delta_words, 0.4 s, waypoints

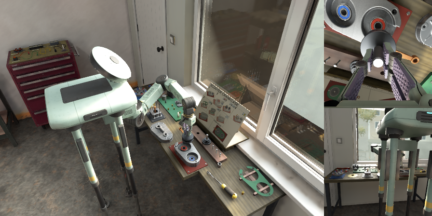R 129 1058 1125, 1 100 0, -72 0 69, 18. Base. Camera 1209, -3 60 80, 100 4 0

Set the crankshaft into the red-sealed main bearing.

R left 4 up 4 near 6 cw 1 close 17 B500500500
